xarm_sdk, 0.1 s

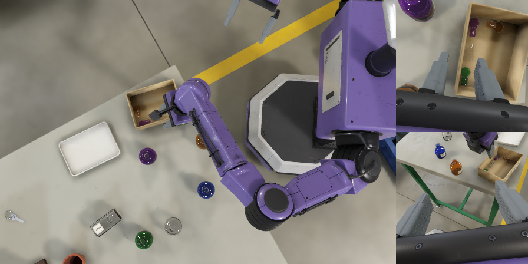R 381 -88 255, 35 79 -50, 92 -39 2, 94. L 586 137 88, 39 15 -91, 37 -93 0, 40. Camera 470 323 1265, 1 -12 -99, -100 -8 -1
right.set_servo_cartesian([380.8, -87.7, 254.7, 177.2, -60.3, 69.3])
right.set_gripper_position(850)
left.set_servo_cartesian([586.1, 137.1, 88.3, 179.7, -25.0, 21.5])
left.set_gripper_position(362)

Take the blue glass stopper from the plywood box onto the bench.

right.set_servo_cartesian([380.9, -88.0, 254.6, 177.1, -60.3, 69.3])
left.set_servo_cartesian([585.8, 137.0, 70.4, 179.8, -25.0, 21.5])
